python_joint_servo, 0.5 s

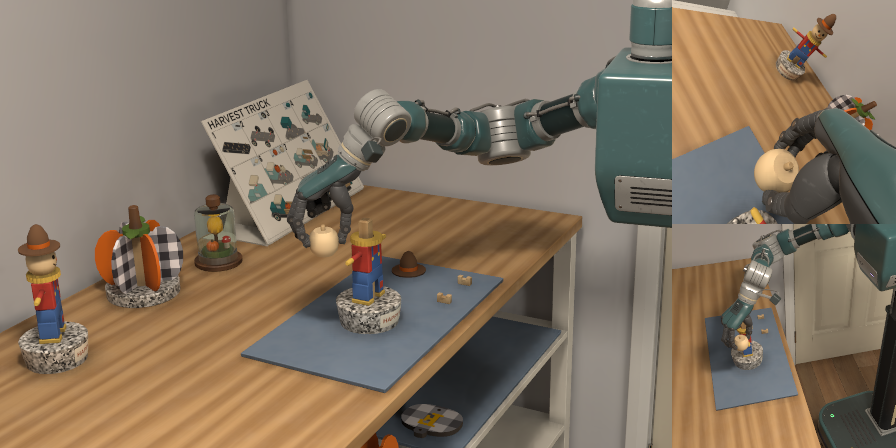R joints 62 24 -63 104 41 -83 45, 562 45 201, 0 0 -100, 92 38 0, 41, tips 15 17 124, 25 73 125, 6 73 125, -10 42 56, -22 41 51. Torso joints 788. Base. Camera -116 1485 816, 39 -85 -35, -92 -40 -5
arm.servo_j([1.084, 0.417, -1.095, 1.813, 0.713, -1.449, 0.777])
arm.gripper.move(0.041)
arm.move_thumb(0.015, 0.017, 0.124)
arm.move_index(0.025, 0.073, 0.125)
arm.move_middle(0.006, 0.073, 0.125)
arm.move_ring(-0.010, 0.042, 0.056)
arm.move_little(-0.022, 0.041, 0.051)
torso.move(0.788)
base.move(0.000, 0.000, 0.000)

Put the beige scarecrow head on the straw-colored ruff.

arm.servo_j([1.111, 0.365, -1.072, 1.869, 0.585, -1.753, 1.120])
arm.gripper.move(0.026)
arm.move_thumb(0.016, 0.039, 0.119)
arm.move_index(0.023, 0.062, 0.123)
arm.move_middle(0.006, 0.063, 0.122)
arm.move_little(-0.021, 0.041, 0.051)
